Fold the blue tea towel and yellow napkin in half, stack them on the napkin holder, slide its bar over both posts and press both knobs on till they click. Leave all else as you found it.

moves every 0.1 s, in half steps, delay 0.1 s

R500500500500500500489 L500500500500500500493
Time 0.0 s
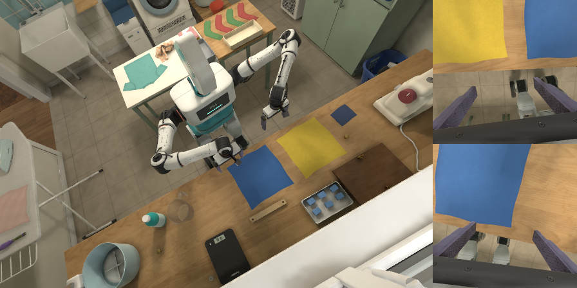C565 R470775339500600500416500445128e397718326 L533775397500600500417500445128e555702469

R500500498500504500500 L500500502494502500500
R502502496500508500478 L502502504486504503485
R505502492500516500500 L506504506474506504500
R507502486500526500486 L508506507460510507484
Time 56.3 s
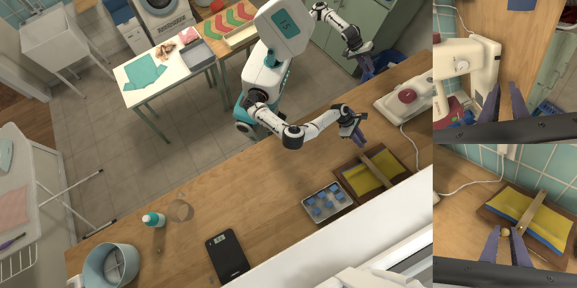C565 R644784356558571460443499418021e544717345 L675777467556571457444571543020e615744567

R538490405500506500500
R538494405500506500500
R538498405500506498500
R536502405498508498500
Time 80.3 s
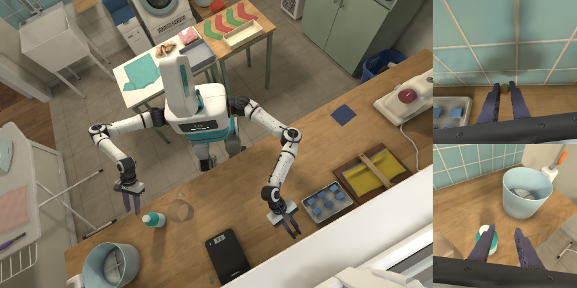C565 R355750271484571431402500522044e309714365 L549775253543570444421500439021e548742360

B500500576
B500500572
B500500567
B500500563
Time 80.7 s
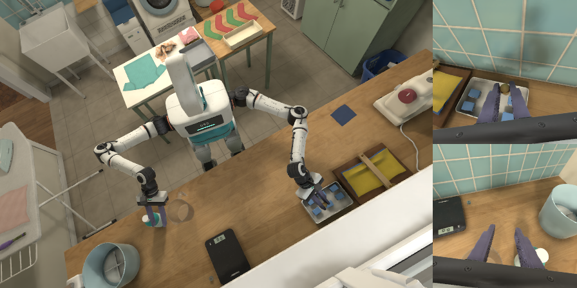C565 R396750257502571429400500496044e329714333 L588775289556570456439500421021e560742395

L498498498 B500500558
B500500552
R498500500 B500500546
B500500540
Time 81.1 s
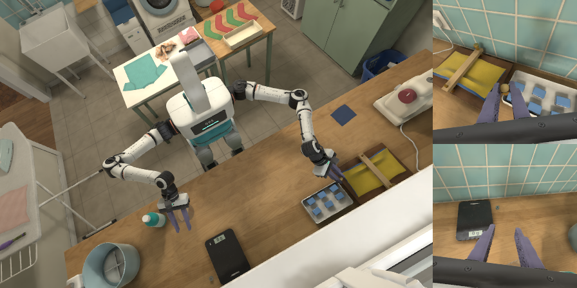C565 R421750254513571431402500481044e341714321 L606775315562570465452500412021e562742412

L500500500 B500500533
B500500525
R498500500 L498500498 B500500518
R496500500 L498500496 B500500511
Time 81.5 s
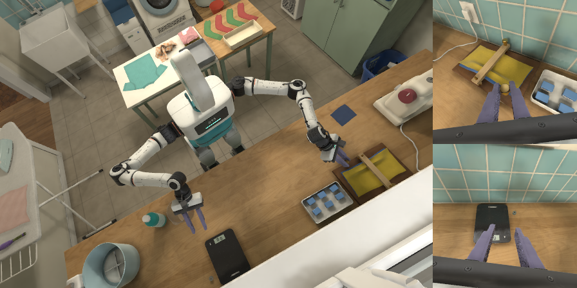C565 R439750254521571432404500470044e352715311 L616775335565570472462500408021e562742427

hold
hold
L514504505
L533510512
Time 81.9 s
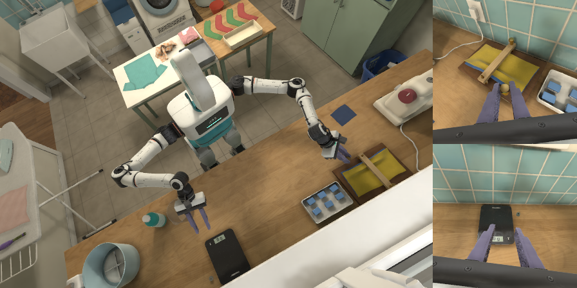C565 R441750254522571433405500469044e353715311 L617775337566570473463500407021e562742428

L561518520
L582526527500502500500
L590528530
L586526529498502500500
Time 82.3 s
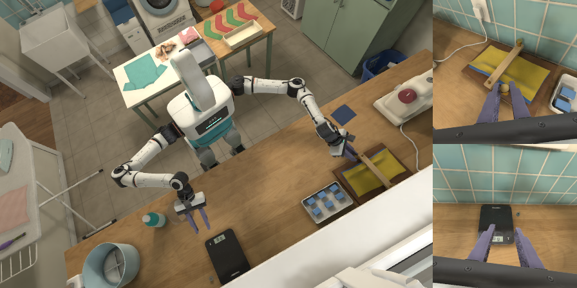C565 R441750254522571433405500469044e353715311 L629779341565571474463500407021e562743429

R500500500 L568520524
L545512515
L520504507
hold
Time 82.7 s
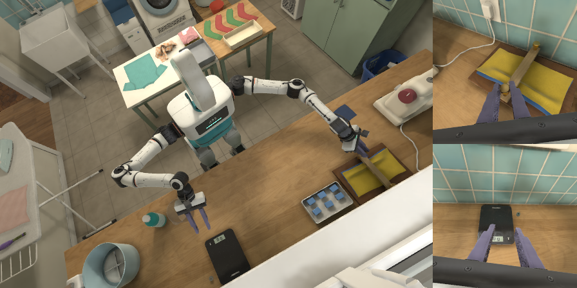C565 R441749254522571433405500469044e353715311 L644783346565571473462499408021e562745429

hold
L500502500
L500514500
L500526500
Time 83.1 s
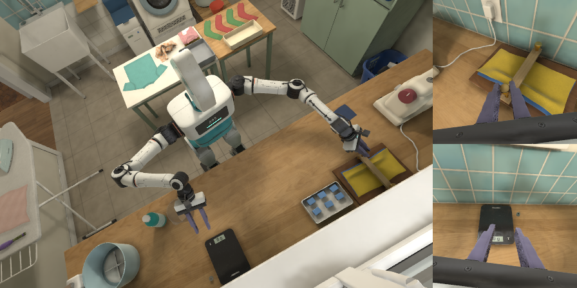C565 R441750254522571433405500469044e353715311 L645784346565571473462499408021e562746429

L500526500
L500518498
R500500500 L500512500
L500512500
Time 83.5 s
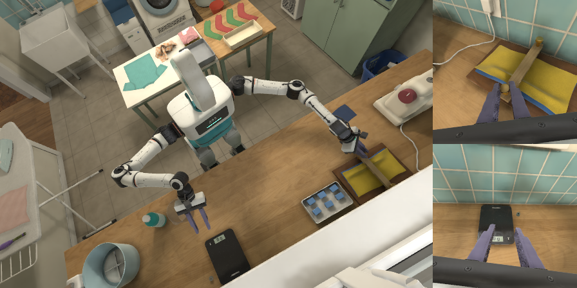C565 R441750254522571433405500469044e353715311 L645789346565571473462499408021e562748429

L500512500
L500514500
L500518500
L500522498502502502500
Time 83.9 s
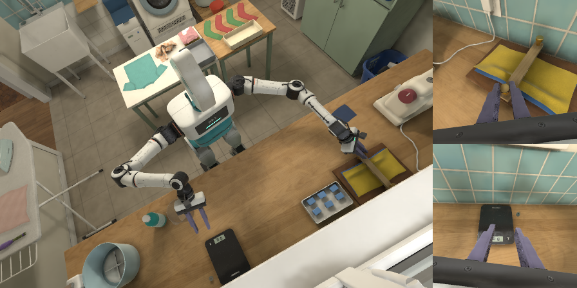C565 R440749254522571433405500469044e353715311 L644790346566570472462499408021e562749429

L500526498
L500530498
hold
L500530498
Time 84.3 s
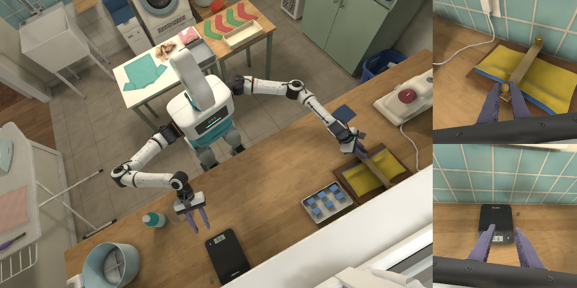C565 R440749254522571433405500469044e353715311 L644790346566569472461500408021e562749429

hold
hold
L504506498500500500523
hold
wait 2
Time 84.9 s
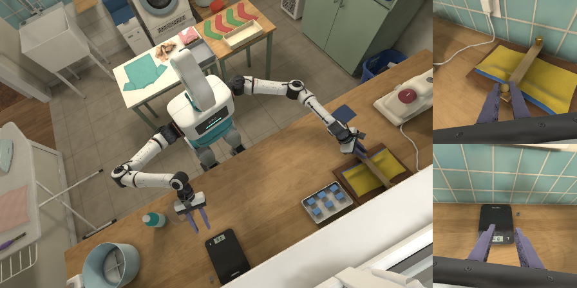C565 R441750254522571433405500469044e353715311 L644790346567569472461500408021e562749430

hold
hold
L494500502500500502500
L488504507502500504500
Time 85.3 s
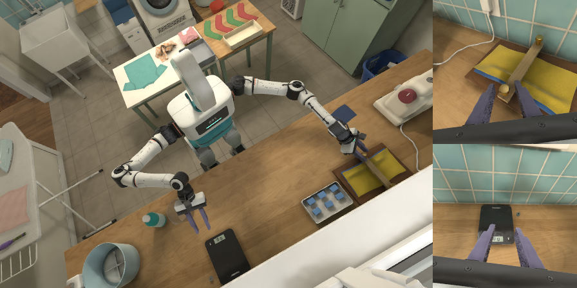C565 R441750254522571433405500469044e353715311 L645791346566569472461500408044e562749429

L481494511
L471470514
L457450519
L445444524
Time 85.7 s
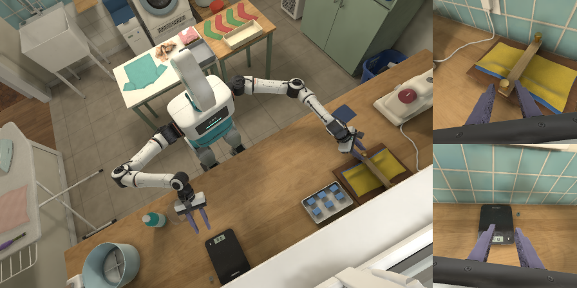C565 R441750254522571433405500469044e353715311 L641788348565570472461500408044e563748433

L438446528
L434452530500500502500
L442464526
L459474517
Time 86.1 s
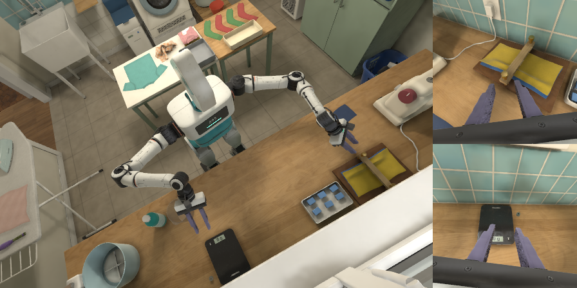C565 R441750254522571433405500469044e353715311 L626776354565570472461500408044e564745445

L477486510
hold
L498500500
hold
